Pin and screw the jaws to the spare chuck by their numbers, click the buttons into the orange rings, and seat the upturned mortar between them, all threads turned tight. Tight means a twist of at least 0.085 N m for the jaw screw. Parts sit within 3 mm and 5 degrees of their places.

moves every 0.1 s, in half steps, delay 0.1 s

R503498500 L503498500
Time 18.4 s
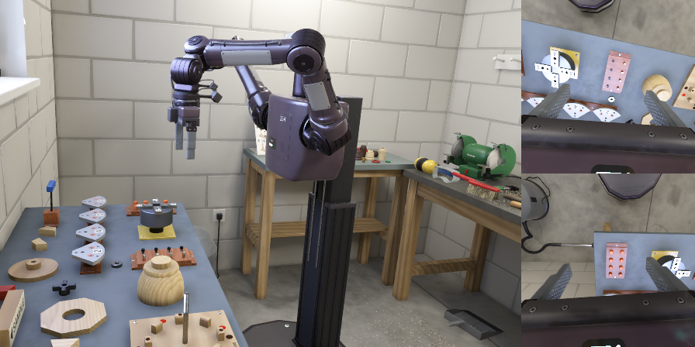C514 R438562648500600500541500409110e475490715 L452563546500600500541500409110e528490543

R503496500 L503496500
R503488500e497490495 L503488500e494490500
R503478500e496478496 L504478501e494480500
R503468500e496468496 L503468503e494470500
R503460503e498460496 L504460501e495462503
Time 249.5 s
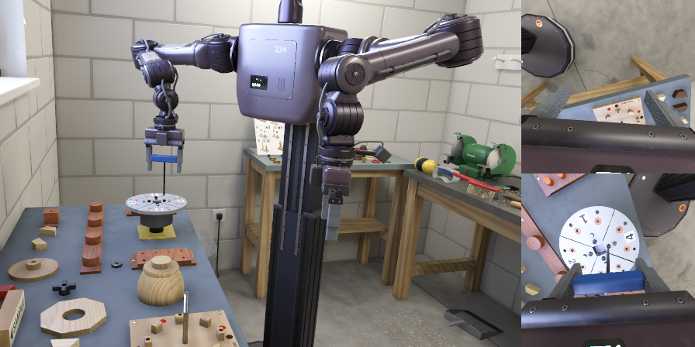C514 R431585582500600499600500508079e401500647 L538575454500600500494500400110e599481488

R496494504500394500500
R496496507500396500500
R495496506500396500500
R493496505499394501500
R493498505499394501500
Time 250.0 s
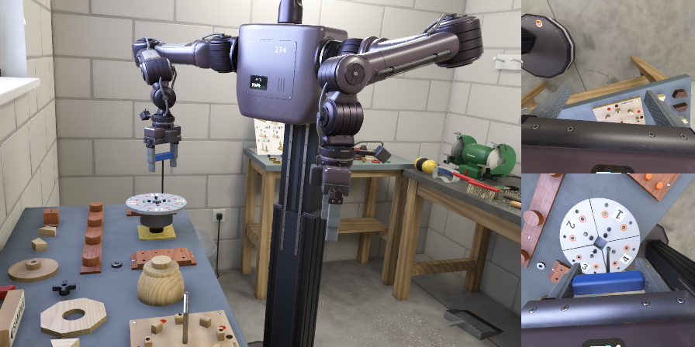C514 R429584583501600500537500593079e402499649 L538575454500600499494499400110e599482488

R493498507500394500500
R493500507500394500500
R492500506500394500500
R491502508500394500500
R491504508500394500500
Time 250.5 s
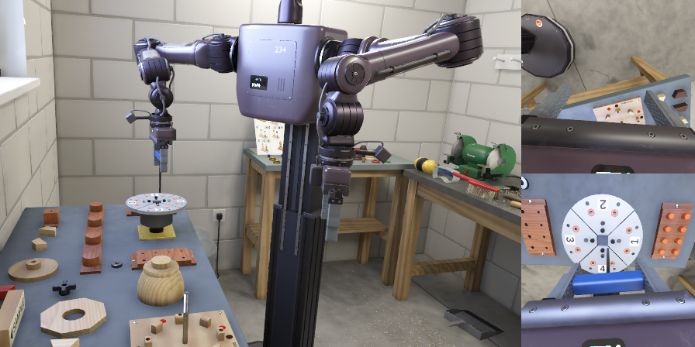C514 R427584584501600501441500581079e403498651 L537575454500600499494500400110e599482488

R492504506500394500500
R495502506500394500500
R496504504499394501500
R496504504500394500500e497494500
R496504504500394500500
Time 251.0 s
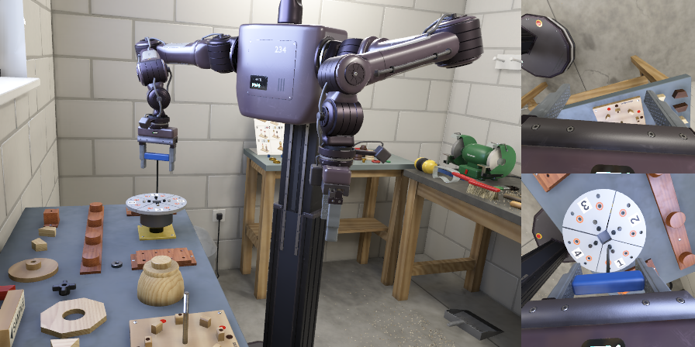C514 R425585585500600501400500503079e404498652 L537575454500600500494500400110e599482488

R497504503499396499500
R499504504500400500500
R500502503500406500500
R501502501500430500500
R501504501500456500500
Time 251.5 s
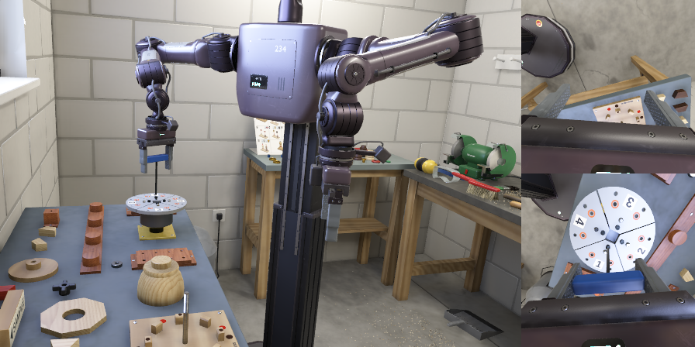C514 R424586586499600500440500420079e404498653 L537575454500600500494500400110e599481488

R500506503500478500500
R500506503
R500506503
R501506501
hold
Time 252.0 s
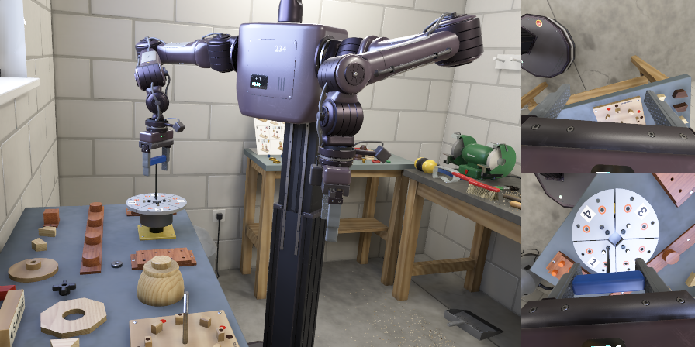C514 R424588586499600500458500409079e404498653 L537575454500600499494500400110e599481488

hold
R500500503500522500500
R500500503500550500500
R500500503500576500500
R500500503500598500500
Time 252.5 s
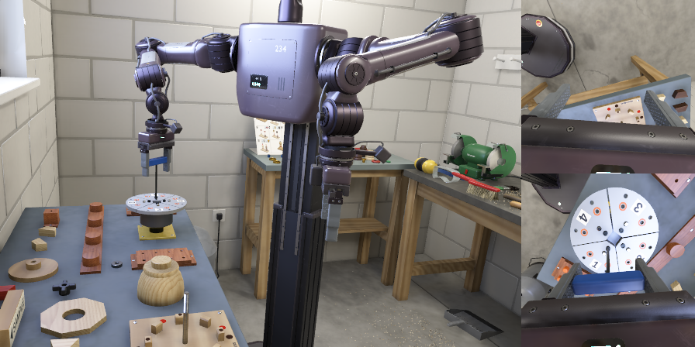C514 R424588586500600500436500423079e404498653 L538575454500600499494500400110e599481488

R500500503500606500500
R500500503501608501500
R501500501501608501500
R500500503500610500500
R500500503499610501500
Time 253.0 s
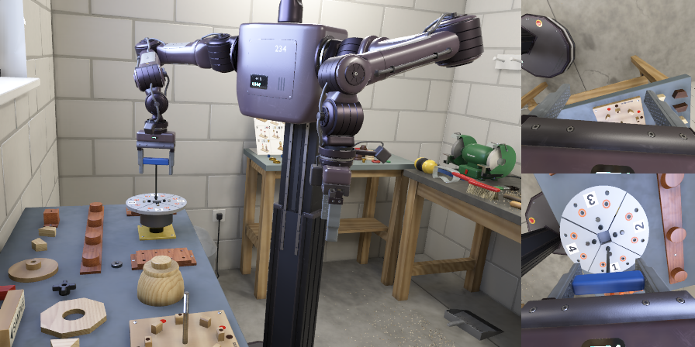C514 R424588586500600501400500503079e404499652 L538575454500600500494500400110e599481488

R500500503500608500500e496496496
R501500501501606501500
R501500501501608501500
R500500503500608500500
R500500503500608500500
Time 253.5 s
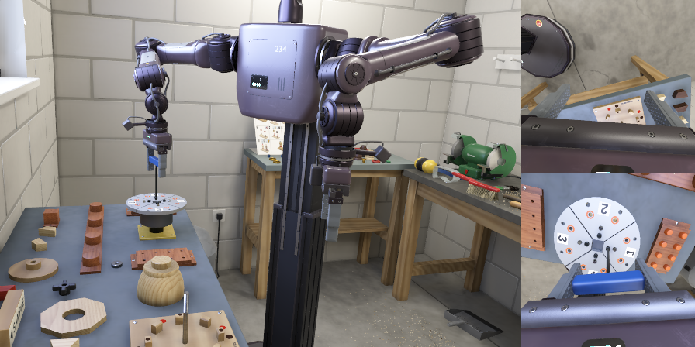C514 R424588586500600501452500588079e404498652 L538575454500600500494500400110e599481488

R501500501500610500500
R501500501500610500500
R501500501500608500500
R501500501500608500500
R501500501500608500500
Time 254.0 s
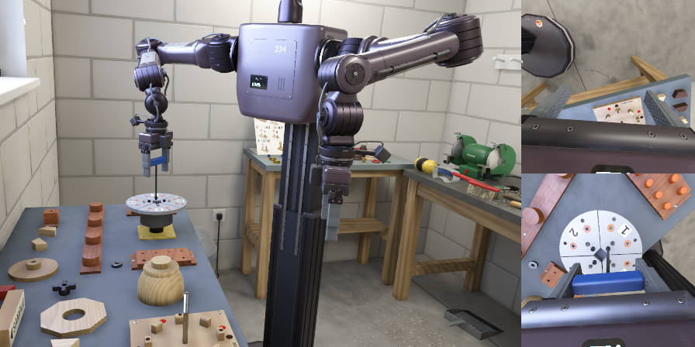C514 R424589586501600500551500586079e404498653 L537575454500600499494499400110e599481488

R501500501500610500500
R500500503500608500500
R500500503500608500500
R500500503500608500500
R500500503500608500500
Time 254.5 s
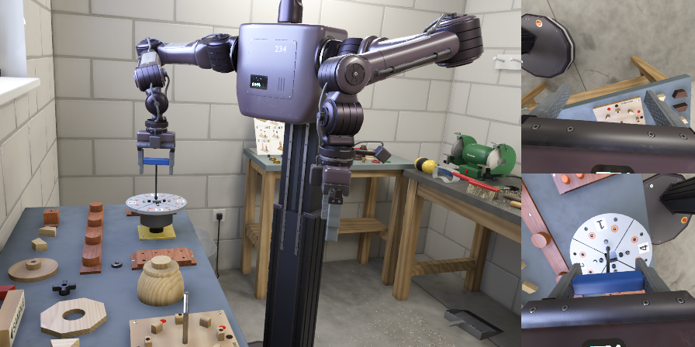C514 R424589586500600499600500500079e404499653 L538575454500600500494500400110e599481488

R500500503500608500500e495496493
R500500503500606500500
R500500503500586500500
R500500503500560500500
R501498501500532500500
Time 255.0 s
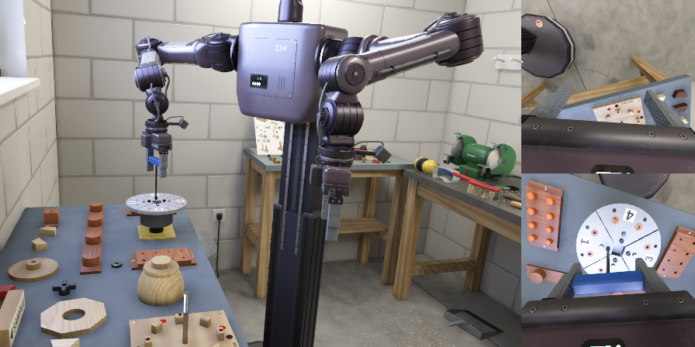C514 R424589586500600500557500418079e404498653 L538575454500600500494500400110e599481488

R501494501
R501490501499490501500
R500486503499476501500
R500490503500462500500
R501496501500448500500
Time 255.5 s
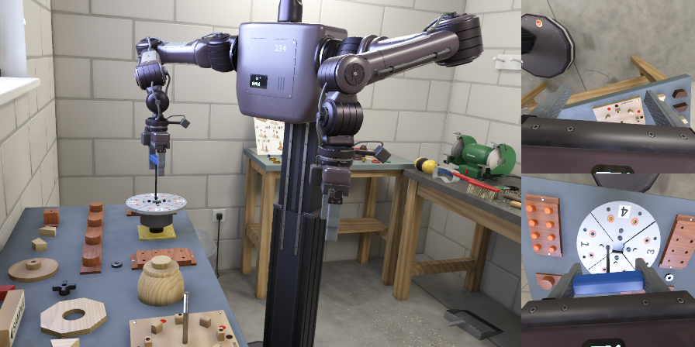C514 R424587586499600499555500417079e404498654 L537575454500600499494499400110e599481488

R501500501500426500500
R501500501500406500500
R501500501500398500500
R501498501500396500500
R500498503500394500500
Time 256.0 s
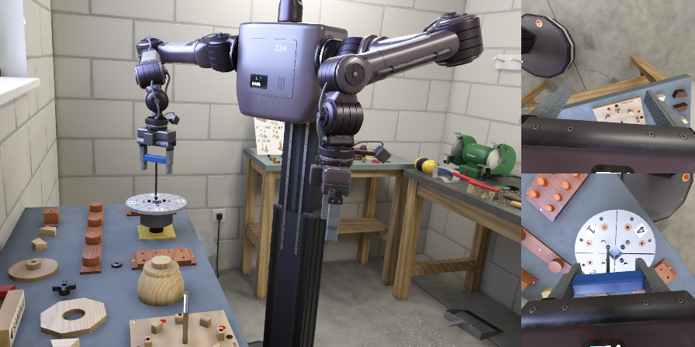C514 R424587585500600499599500483079e404498654 L537575454500600500494500400110e599481488

R500500503499394501500
R503500503499394501500
R503498503500396500500
R500498503500396500500
R500500503500394500500
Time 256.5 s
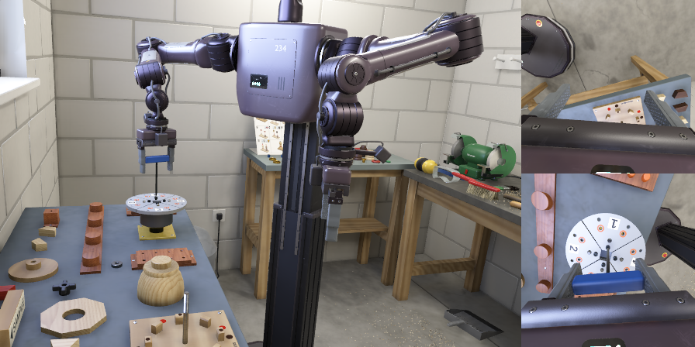C514 R424587586501600499574500567079e404498654 L537575454500600499494499400110e599481488

R501500501500394500500
R501498501500396500500
R500498503499396501500
R500498503499394501500e494498495
R501498501500394500500
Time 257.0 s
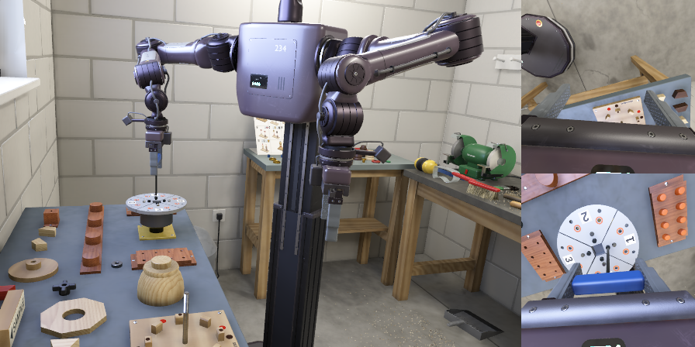C514 R424587586501600500473500596079e404498653 L537575454500600499494499400110e599481488

R501498501500396500500
R502500504500396500500
R500500503500394500500
R500500503500394500500
R501498501500394500500
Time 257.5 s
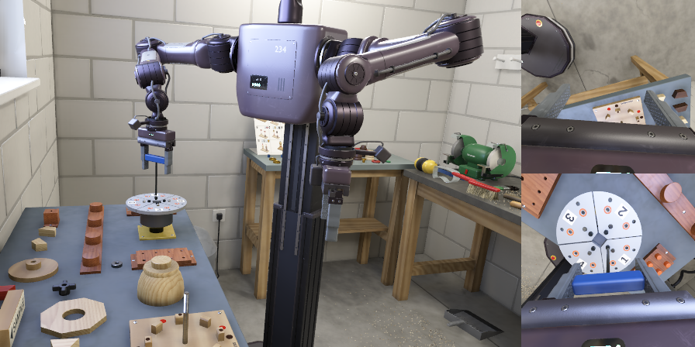C514 R424587586500600501408500538079e404498653 L537575454500600499494499400110e599481488

R501498501500396500500
R501498501500396500500
R501500501500394500500
R500500503499398499500e499494499
R500500503499418499500
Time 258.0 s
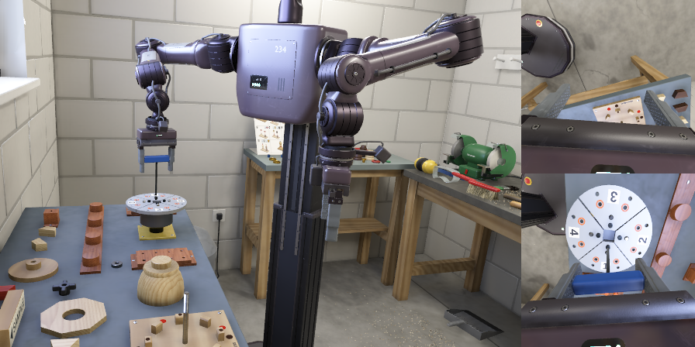C514 R424587586499600501418500442079e404499653 L537575454500600500494500400110e599481488

R500500503500440500500
R503504503500468500500
R501506501500490500500
R501508501
R501508501
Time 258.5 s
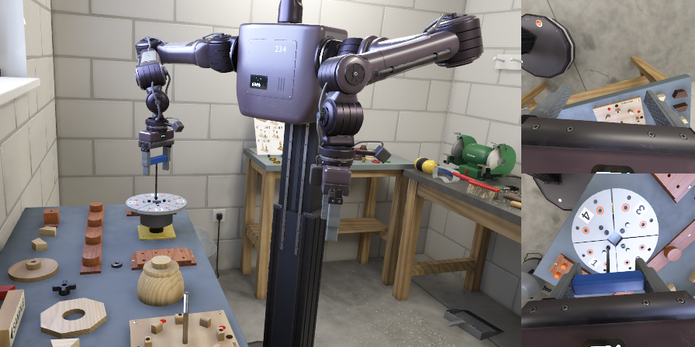C514 R424588586500600500453500412079e404498653 L537575454500600499494500400110e599481488

R500504503
hold
hold
R500500503500522500500
R500500503500548500500
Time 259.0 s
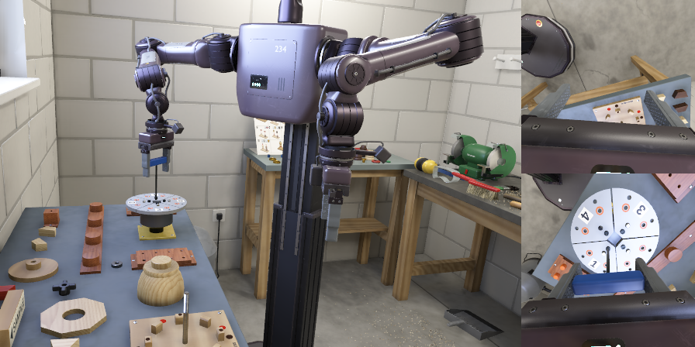C514 R424589586500600500453500412079e404498653 L538575454500600499494499400110e599481488

R501500501500576500500
R501500501500598500500
R500500503500606500500
R500500503500606500500
R501500501500606500500
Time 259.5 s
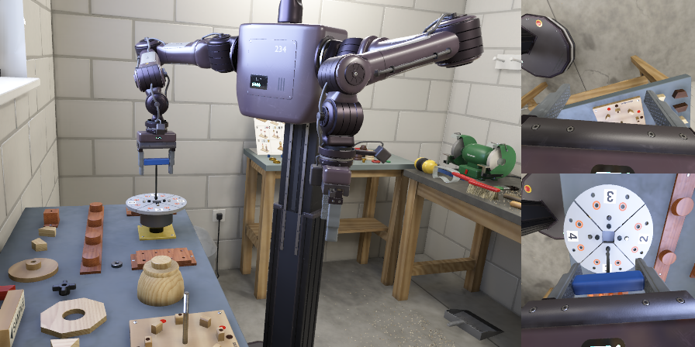C514 R424589586500600500403500477079e404498653 L537575454500600500494500400110e599481488

R501500501501608501500
R501500501500608500500
R500500503500608500500
R501500501500608500500
R501500501500608500500
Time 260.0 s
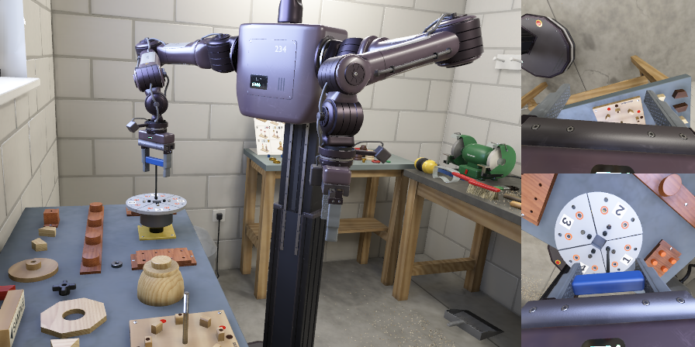C514 R424589586501600501423500564079e404499653 L537575454500600500494500400110e599481488

R501500501500606500500
R501500501500606500500e496496496
R501500501500608500500
R501500501500608500500
R501500501500608500500
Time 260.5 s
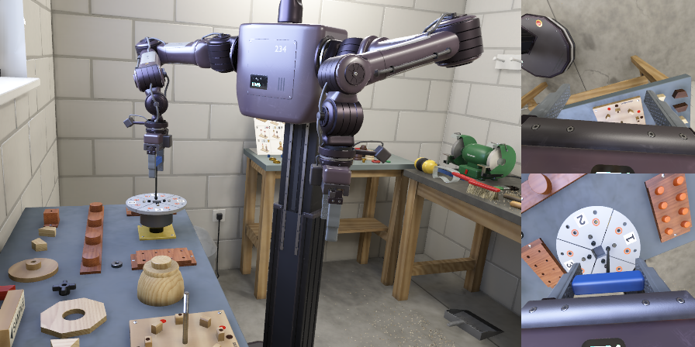C514 R424589586501600500515500599079e404498653 L537575454500600499494499400110e599481488

R501500501500608500500
R501500501500608500500
R500500503500606500500
R500500503500606500500
R500500503500608500500
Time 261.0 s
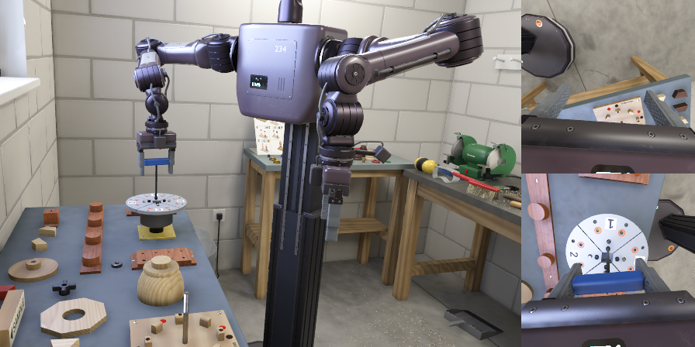C514 R424589586500600500596500529079e404498653 L537575454500600500494500400110e599481488

R500500503500608500500
R500500503500608500500
R500500503500608500500
R501500501500604500500
R501500501500584500500
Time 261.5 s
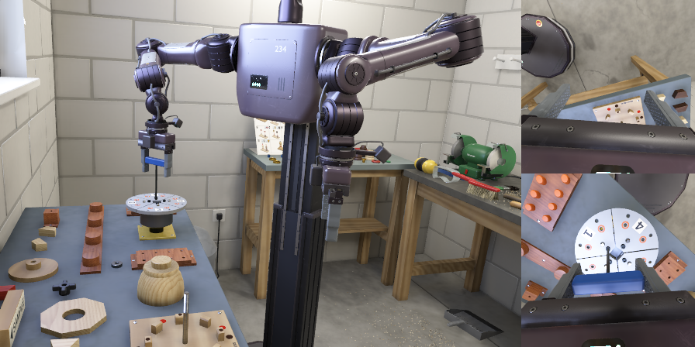C514 R424589586500600499581500441079e404499653 L538575454500600500494500400110e599481488

R500500503500560500500
R500498503500534500500
R500494503500508500500
R501490501500488500500
R501486501499476501500
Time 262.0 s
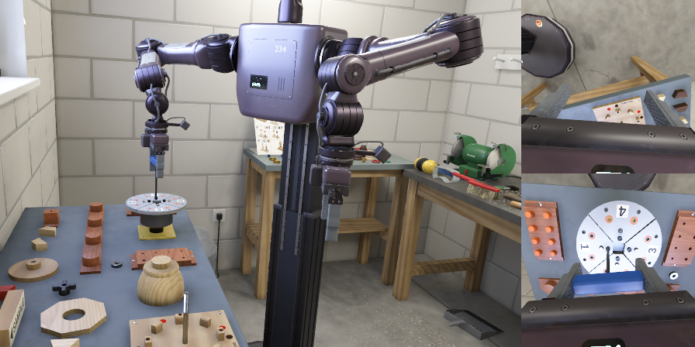C514 R424589586500600500545500411079e404499653 L537575454500600500494500400110e599481488

R501490501499462501500
R500496503500448500500
R500500503500426500500
R501500501500406500500e495496493
R501498501500398500500
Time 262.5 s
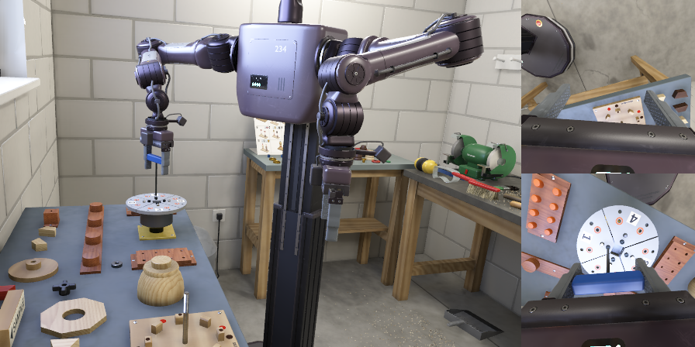C514 R424587586500600499584500446079e404498654 L537575454500600500494500400110e599481488

R501498501500396500500
R502500504500394500500
R501500501499394501500
R501498501499396501500
R501498501500396500500
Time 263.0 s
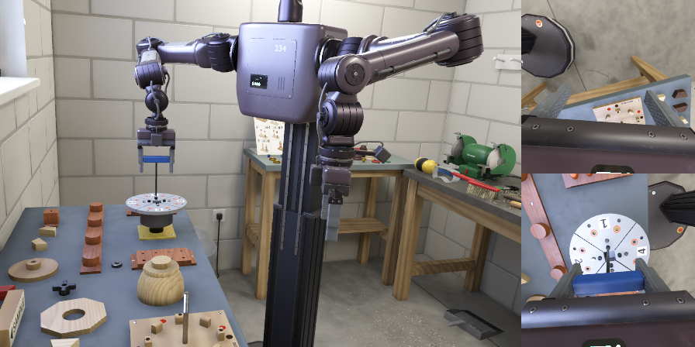C514 R424587586500600499595500533079e404498654 L537575454500600500494500400110e599481488

R500500503500394500500
R500500503500394500500
R500498503500394500500
R501498501500396500500
R503500503499394501500
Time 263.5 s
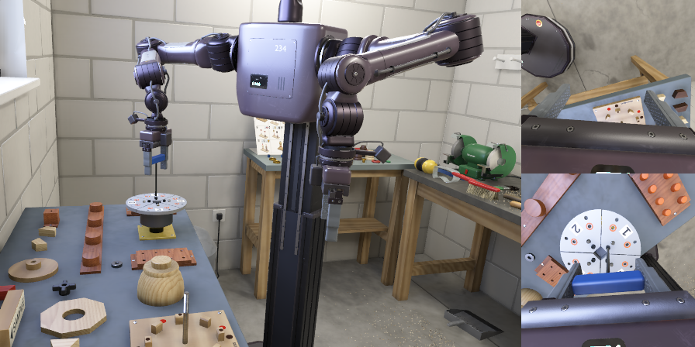C514 R424587586501600500523500597079e404498653 L537575454500600500494500400110e599481488

R502500504499394501500
R500498503500394500500
R500498503500396500500
R501498501500396500500e494498492
R501498501500394500500
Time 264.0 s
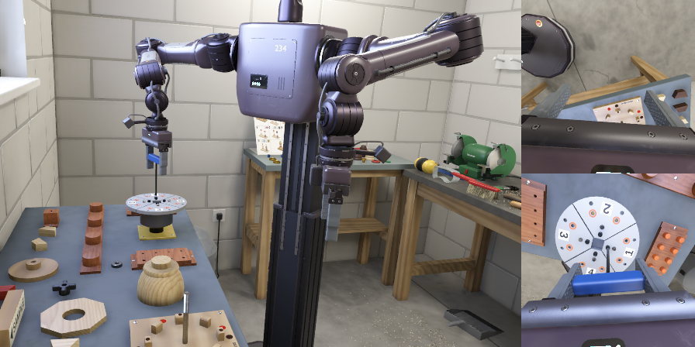C514 R424587586500600501430500572079e404498653 L537575454500600499494499400110e599481488

R500498500500394500500
R502500504500394500500
R500500503500394500500
R500500503500396500500
R501498501500396500500
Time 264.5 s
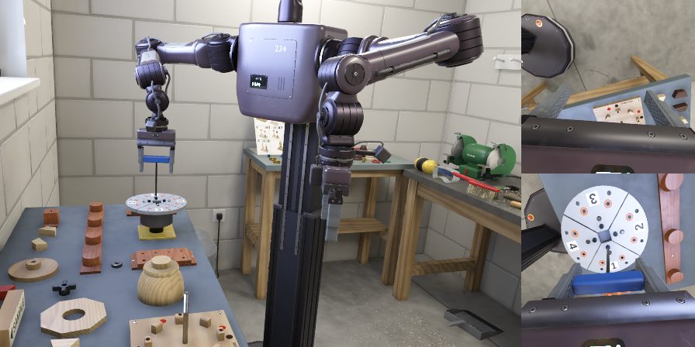C514 R424587586500600501402500479079e404498653 L537575454500600499494500400110e599481488

R501498501500398500500
R501500501500418500500
R501502501500440500500
R500504503500468500500
R500506503500490500500
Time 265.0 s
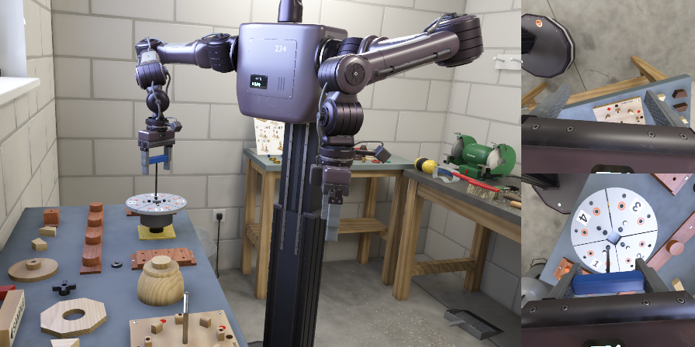C514 R424587586499600501449500414079e404498653 L537575454500600499494499400110e599481488

R500508503
R501506501
R500504503
hold
hold
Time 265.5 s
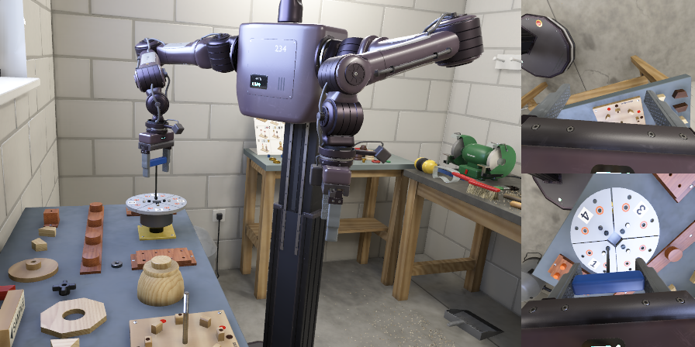C514 R424589586499600501453500412079e404499652 L538575454500600500494500400110e599481488

R500500503500522500500
R500500503500548500500
R500500503500576500500
R500500503500598500500
R500500503500606500500
